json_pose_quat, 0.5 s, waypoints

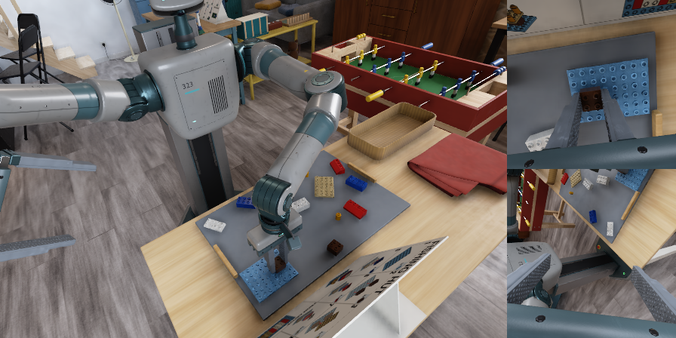R 510 -444 386, -33 66 -68, 23 -64 -74, 128. L 648 -118 39, 0 0 -100, -1 -100 0, 30. Camera 989 -353 732, -66 38 -65, 57 82 -10
{"right": {"position": [0.510, -0.444, 0.386], "rotation": [0.389, -0.898, -0.177, 0.106], "gripper": 0.128}, "left": {"position": [0.648, -0.118, 0.039], "rotation": [0.000, 1.000, -0.005, 0.000], "gripper": 0.030}}

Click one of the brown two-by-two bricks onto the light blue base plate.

{"right": {"rotation": [0.384, -0.901, -0.175, 0.105]}, "left": {"position": [0.648, -0.118, 0.025], "rotation": [0.000, 1.000, -0.003, 0.000], "gripper": 0.018}}
